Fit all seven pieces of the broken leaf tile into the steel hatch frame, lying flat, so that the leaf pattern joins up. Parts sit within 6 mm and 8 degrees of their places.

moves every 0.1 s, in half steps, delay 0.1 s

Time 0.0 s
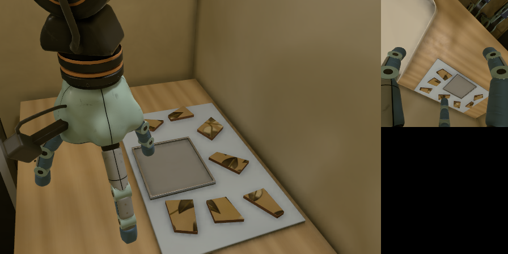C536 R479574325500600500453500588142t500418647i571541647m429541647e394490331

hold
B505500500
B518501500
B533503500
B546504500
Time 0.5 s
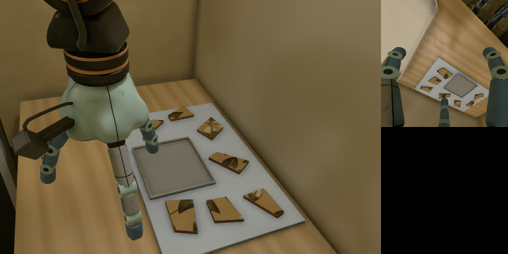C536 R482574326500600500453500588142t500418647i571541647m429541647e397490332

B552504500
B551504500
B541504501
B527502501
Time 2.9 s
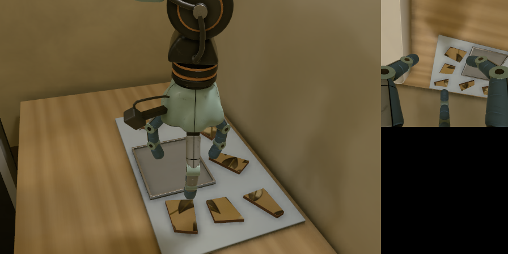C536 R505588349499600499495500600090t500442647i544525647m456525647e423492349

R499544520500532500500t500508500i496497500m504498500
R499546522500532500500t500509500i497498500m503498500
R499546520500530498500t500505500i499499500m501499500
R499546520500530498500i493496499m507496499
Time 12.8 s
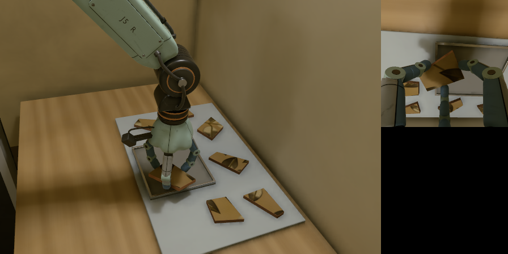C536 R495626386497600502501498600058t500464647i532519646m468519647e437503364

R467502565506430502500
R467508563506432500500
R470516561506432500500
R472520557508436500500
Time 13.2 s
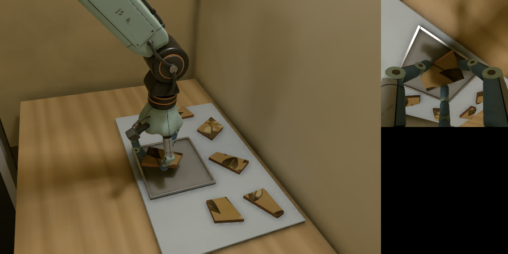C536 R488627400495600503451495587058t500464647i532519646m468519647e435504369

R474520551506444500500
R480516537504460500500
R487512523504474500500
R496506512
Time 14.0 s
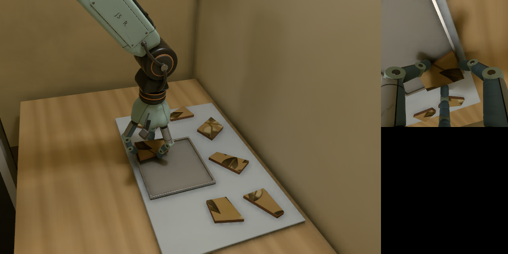C536 R481632412493600505417491555058t500464647i532519646m468519647e436507375

R502508500
R502510500
R500508500
R500506500
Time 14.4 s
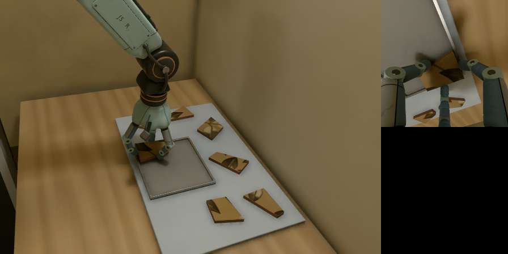C536 R482633412492600505417490555058t500464647i532519646m468519647e437508376

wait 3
Rt500504499i497498499m504496499
Rt500499500i499500500m501500500
Rt500498500i502501500m498501500
Rt500496500i504502500m497502500
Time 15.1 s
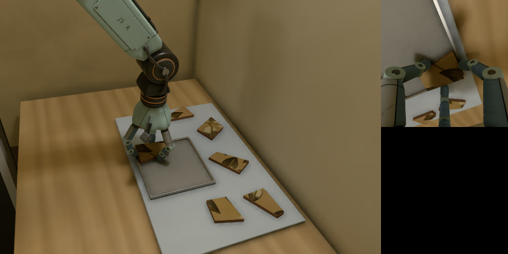C536 R482634412492600505417490555058t500463647i532519646m468519647e437508376

Rm497502500
Rt500497500
hold
Rm499500500
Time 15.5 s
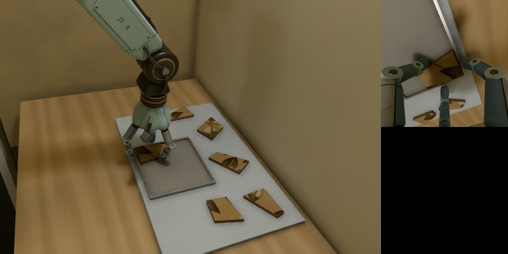C536 R482634412492600505417490555067t500459647i536521646m464521647e437508376

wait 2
R500492500t500505500i496497500m504497500
R500482500
R498474510500496500500
R497472524500490498500t500503499i496498499m505498499
R496476546500484496500t500501500i499500500m501500500
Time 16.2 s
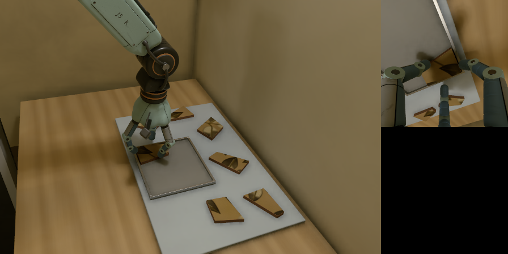C536 R482631413492600505416490554059t500463647i533519646m467519647e435506375

R495482566498478494500
R493496582496470494500
R492508590498468492500
R492516590498468494500
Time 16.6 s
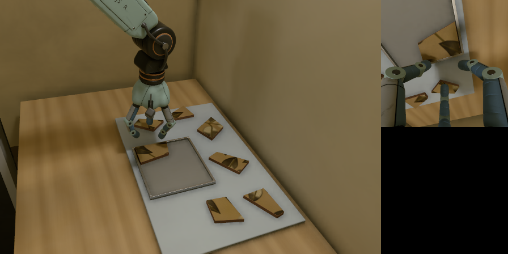C536 R481627426495600502408495540057t500464647i531518646m469518647e433508381

R495518578498472494500
R496516558498480494500
R496512538500488496500
R497504518500494498500
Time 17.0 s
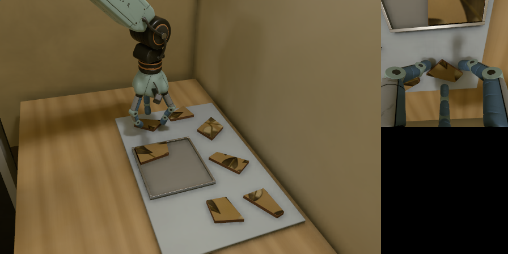C536 R479631442499600500402500520057t500464647i532518646m469518647e434515391

R500502504500498500500
R500500500
hold
R500500500
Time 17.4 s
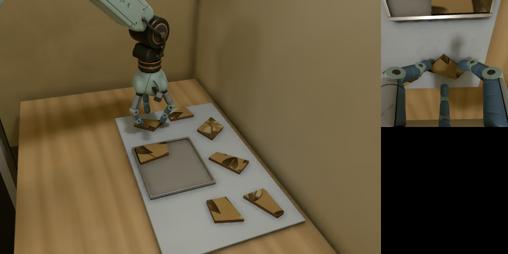C536 R479631445500600500402500518057t500464647i532518646m469518647e434516392

R500508498
R500516498
R500520498
R500520500
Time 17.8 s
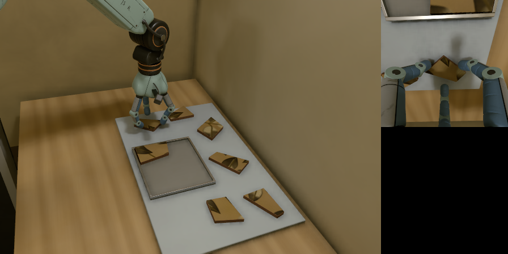C536 R479633445500600500402500518057t500464647i532518646m469518647e434517393

R500516500
R500512500
R500506500
R500504500
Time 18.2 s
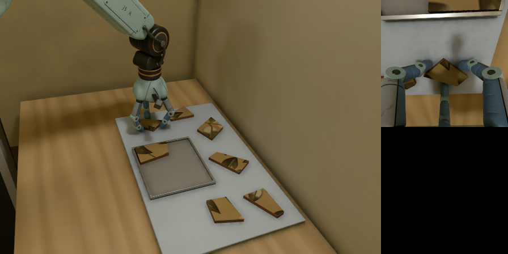C536 R479636445500600500402500518057t500464647i532518646m469518647e435518393

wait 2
Rt500512500i490494500m510494500
hold
Rt500513500i490494500m511494500
Rt500501500i496498500m506496500
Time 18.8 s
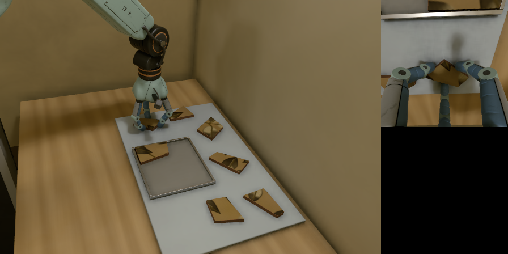C536 R479636445500600500402500518044t500473647i526515647m472517647e435518394

Rt500504498i495497498m506496498
Rt500507496i491494495m510493495
Ri491495496
Rm510494496
Rt500506498i492496497
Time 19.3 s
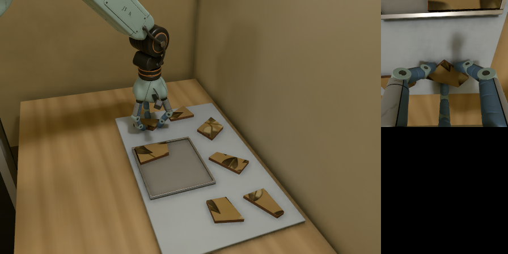C536 R479637445500600500402500518042t500474646i525514646m472516647e435518393

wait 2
R500490498
R500478498
R502466498500502500500
R502462498500508500500
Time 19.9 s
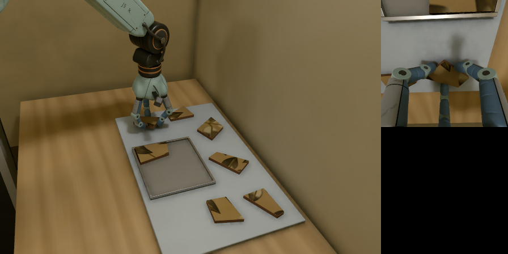C536 R479634444500600500402500518042t500474646i525514646m472516647e434517393

R506464494500522502500
R510472488500538502500
R515482481500554502500
R517492477498564504500
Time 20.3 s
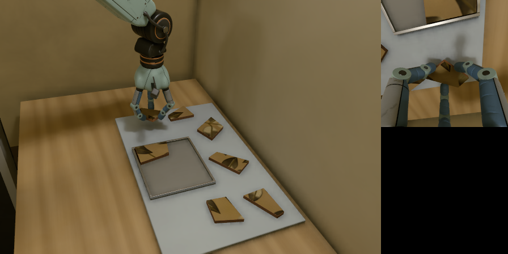C536 R481627443499600500408499538042t500474646i525514646m472516647e433514390

R519498477498570504500
R521500475498574504500
R521500475498574504500
R521500475496574504500
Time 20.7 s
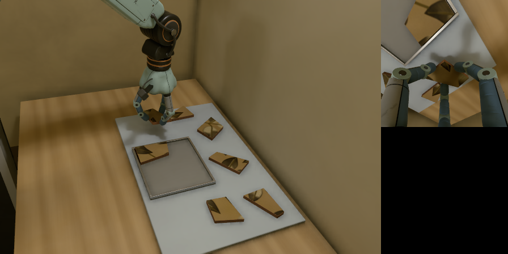C536 R485626437496600500440498580042t500474646i525514646m472516647e435514387

R521500477496574502500
R521500475496576502500
R519500475496576504500
R519500475496576504500m511495497
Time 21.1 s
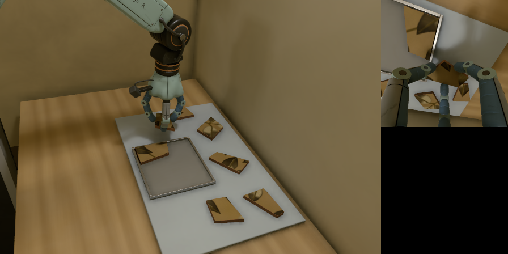C536 R489626432494600500492500600042t500474646i525514646m472516647e438514385

R521500475494574504500
R521502475494574504500
R521508475494574504500
R519512475494572502500
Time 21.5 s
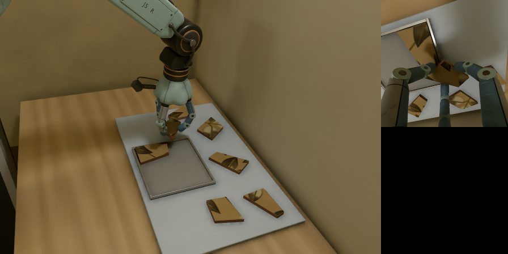C536 R494626426491600500546504589042t500474646i525514646m473516647e441515383

R519516477494568502500
R517518481494560502500
R513514484494544502500
R508508490496528502500
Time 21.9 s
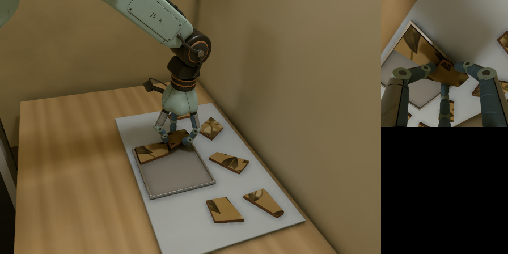C536 R498630422490599500582509557042t500474646i525514646m473516647e444518382

R502504496500514500500i490497497m509495497
R500502500500504500500
hold
hold
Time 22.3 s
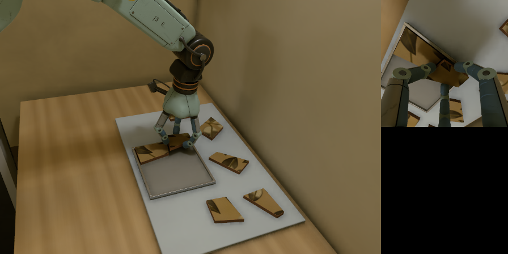C536 R498631421489599500587510549042t500474646i525515646m473516647e445519381

R500506498
R500510498502502502500
R502512498
R502510500
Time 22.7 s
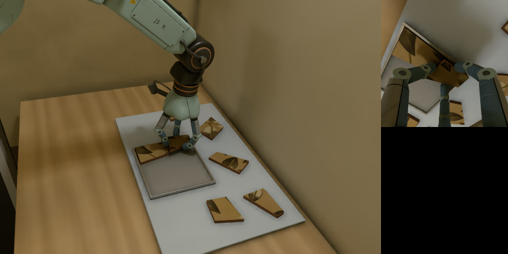C536 R498632421488599501587510548042t500474646i525515646m473516647e446520381

R500506500
R500504500
hold
hold
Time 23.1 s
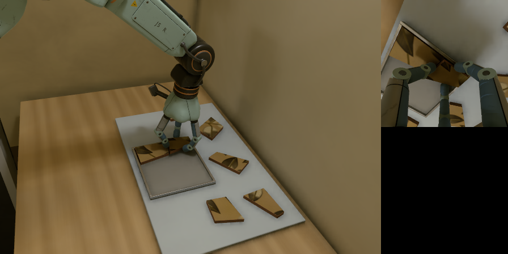C536 R498634421488599501587510548042t500474646i525515646m473516647e446520382

hold
R500500500t500503499i495498499m505498499
Rt500499500i499500500m500499500
Rt500498500i502501500m498501500
Rt500496500i504502500m497502500
Rt500496500i504502500m497502500
Rt500495500m498501500
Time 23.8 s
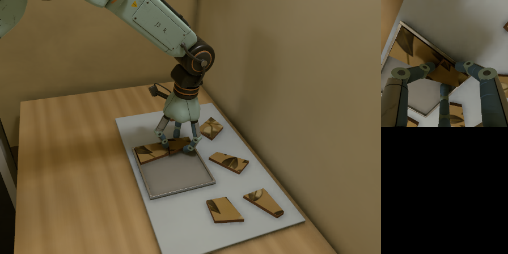C536 R498634421488599501587510548047t500471647i527516647m470517647e446520382

Rt500496500m501500500
hold
hold
hold
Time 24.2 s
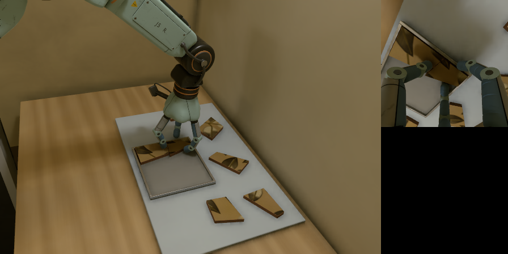C536 R498634421488599501587510548053t500466647i529517647m470518647e446520382

R500492500t500498500i502501500m499500500
R500482502500498500500
R500476510500492498500t500499500
R501474522502482498500
R504474542504464496500
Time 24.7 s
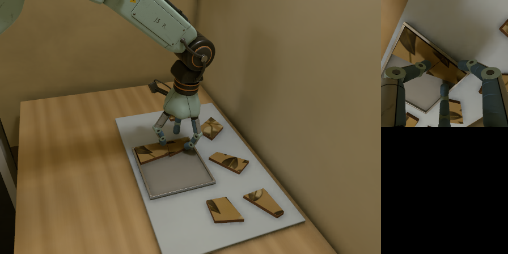C536 R498631421489599500586510550055t500464647i531518647m469518647e445519381

R505480562504446494500
R507490578504432494500
R508498588506424492500
R508506590506422492500
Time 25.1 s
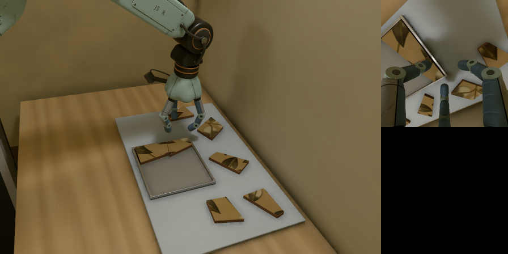C536 R500626434492600500561505579056t500464647i531518647m469518647e444522387

R506514588504422492500
R507518584502428492500
R507520576502434494500
R504516554502452496500
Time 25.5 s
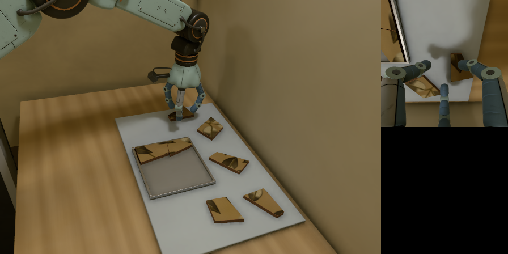C536 R501629453497600499509501600056t500464647i531518647m469518647e444534397

R503512534502468496500
R501504516
R502502504500496498500
hold
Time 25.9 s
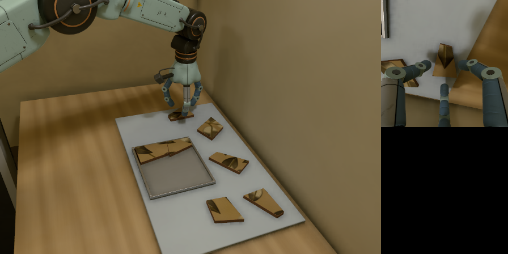C536 R502631461500600500483500599056t500464647i531518647m469518647e445541402

R500500500
hold
R500508500
R500516500
R500520502
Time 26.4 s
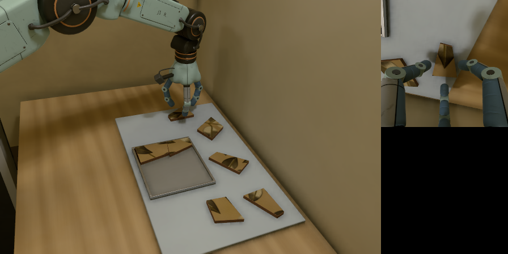C536 R502632461500600500483500598056t500464647i531518647m469518647e445541402

R500518502
R498516500
R500512500
R500508500
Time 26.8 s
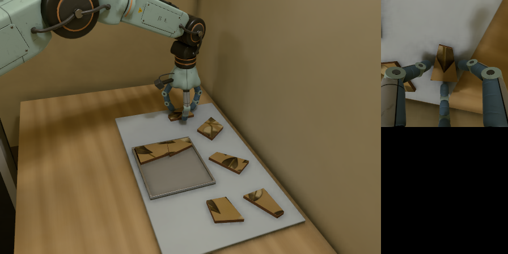C536 R502636462500600500483500598056t500464647i531518647m469518647e445543403

hold
hold
R500504500t500512500i490494500m511494500
hold
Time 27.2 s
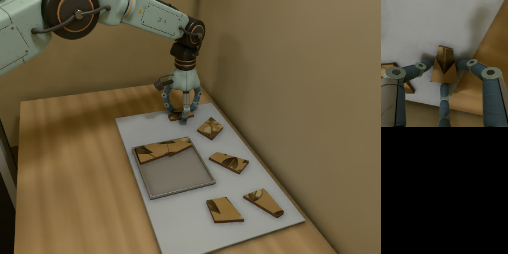C536 R502637462500600500483500598056t500464647i531518647m469518647e445543403

Rt500512500i489494500m512494500
Rt500501499i497498498m503498498
Rt500504497i493496496m507496496
Rt500507496i490494495m510494495
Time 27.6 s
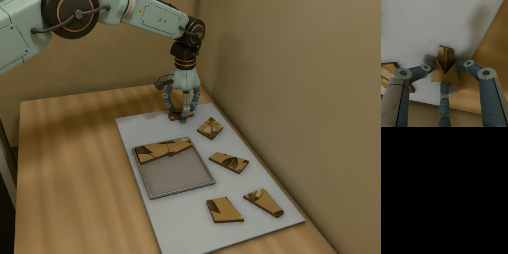C536 R502636462501600500483500598044t500472648i527516648m474515648e445543403

hold
Rt500507498m509495497
Ri491494497
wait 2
R500490498
R500478498
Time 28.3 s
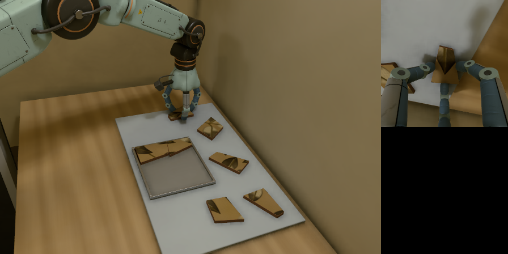C536 R502637462500600500483500598043t500472646i527516646m474515647e445544403

R500466496
R500460490502502502500
R503462472502504502500
R506472450502506502500
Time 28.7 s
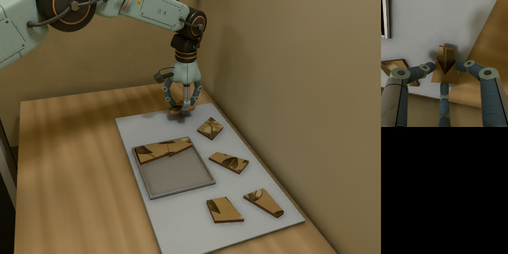C536 R502629460500600501484499599043t500472646i527516646m474515646e444539401

R507482428504510502500
R508490412506512502500
R510498404506512502500
R510502400506514504500
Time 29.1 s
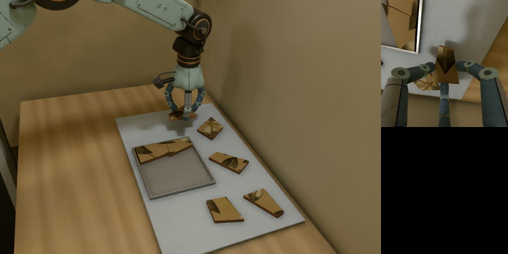C536 R504626444499600504491496599043t500472646i527516646m474515646e444527392

R510508400504514504500
R510514402504514504500
R508518410504512504500
R507518422504510502500
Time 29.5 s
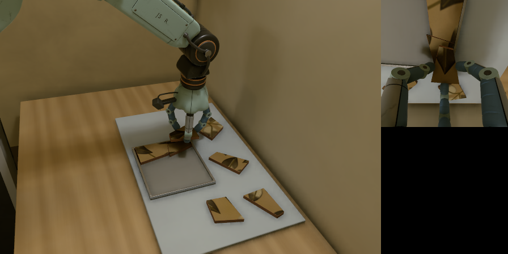C536 R506628423496600509502491600043t500472646i527516646m474515646e445519380

R506516442502508502500
R505510464502504502500
R503506484
R500502494
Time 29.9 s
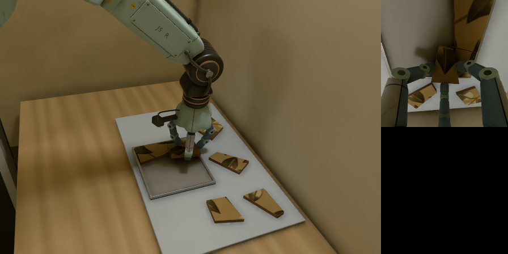C536 R507631412495599511506489599043t500472646i527516646m474515646e447517374

hold
hold
R502504502496502504500
R502508502494502506500
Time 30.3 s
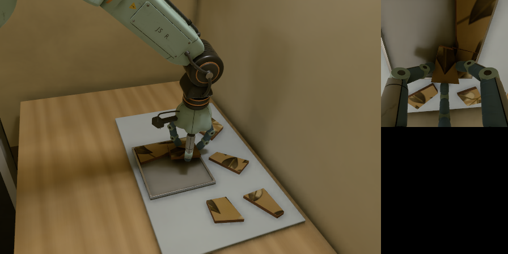C536 R507631411495599511506490599043t500472646i527516646m474515646e447517374

R502510502496500506500
R500510502
R500508500i491493497
hold
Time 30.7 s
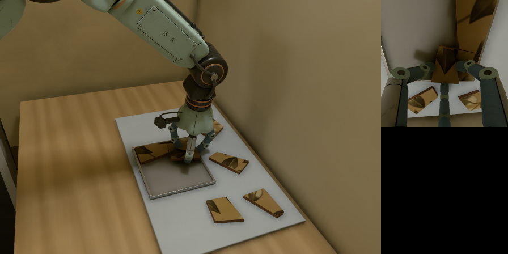C536 R507633412492599508507492599043t500472646i527516646m474515646e449520375

R500502500
hold
hold
Rt500504499i495497499m504498499
Rt500501500i499500500m500500501
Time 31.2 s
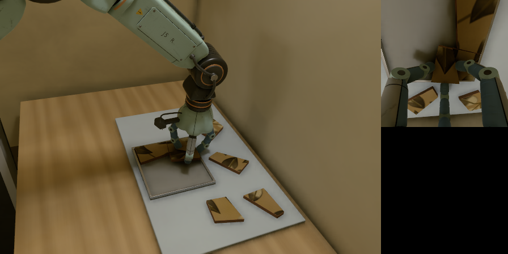C536 R507634412492599508507492599043t500472647i527515646m475515646e449520375

Rt500498500i502501500m498501500
Rt500496500i503502500m496502500
hold
Ri501500500
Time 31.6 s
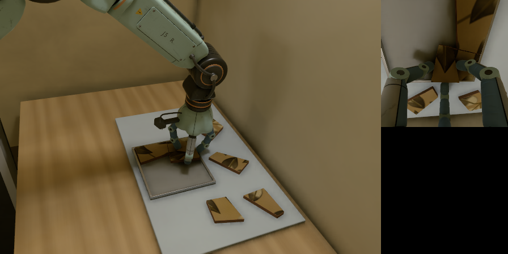C536 R507634412492599508507492599047t500469647i529516647m474515646e449520375

Rt500498500
Ri499500500
hold
Rt500499500
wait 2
R500492500t500490500i508505500m490505501
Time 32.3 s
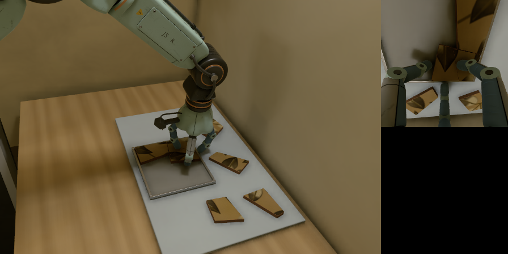C536 R507634412492599508507492599052t500466647i530517647m471517646e449520375

R500482502
R504474510498504500500
R511472522496510500500
R522476543496520498500
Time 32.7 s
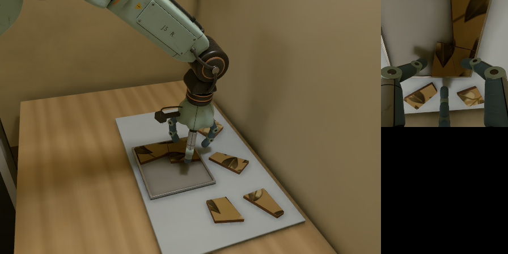C536 R508630413492599508509493599071t500456647i537521647m462521647e448519375

R531484563494528496500i501501500
R537496580492536496500
R541510586492540496500
R541518584492538496500
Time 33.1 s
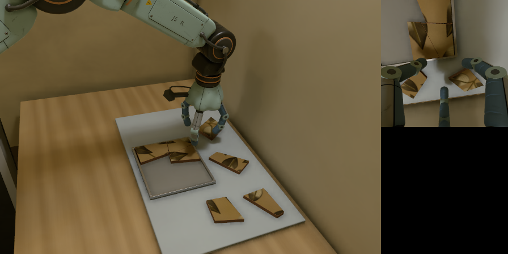C536 R515627427496600504532498595072t500456647i538522647m462522647e450525382

R537518576494534494500
R528516557496524494500
R517510535498516496500
R509506516
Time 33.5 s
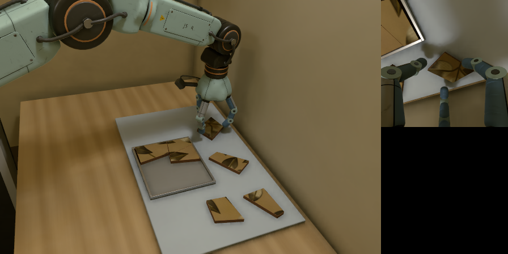C536 R522631441499600499551501586072t500456647i538522647m462522647e454543392

hold
hold
hold
R500508500
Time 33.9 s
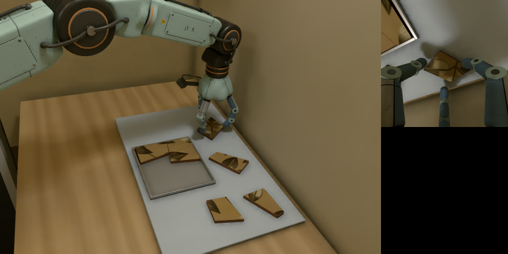C536 R522631443500600499553500585072t500456647i538522647m462522647e454547393

R500516500
R500520500
R500518500
R500514500
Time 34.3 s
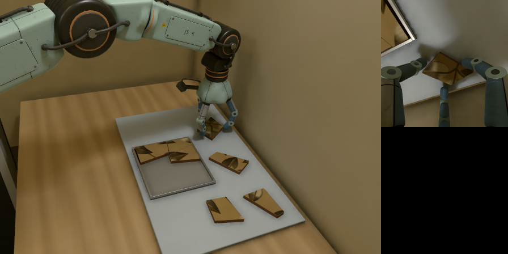C536 R522635443500600500553500585072t500456647i538522647m462522647e455548393

R500510500
R500508500
hold
R500504500m500501500
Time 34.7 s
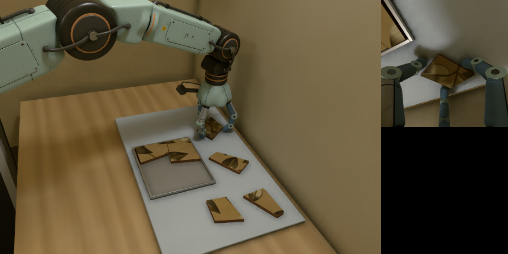C536 R522637443500600500553500585072t500456647i538522647m462522647e455549394

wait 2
Rt500512500i490494500m511494500
hold
Rt500513500i489494500
Rt500501499i498499499m503499499
Rt500504498i494497498m507496498
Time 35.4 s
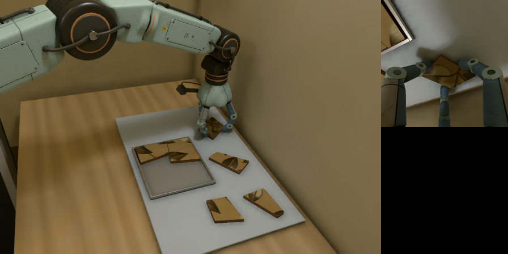C536 R523636443501600500553500585060t500465647i533519647m465520648e455549394

Rt500506498i490495497m511494497
R498504500t500506498i491495497
Rm510495498
hold
Ri492496498
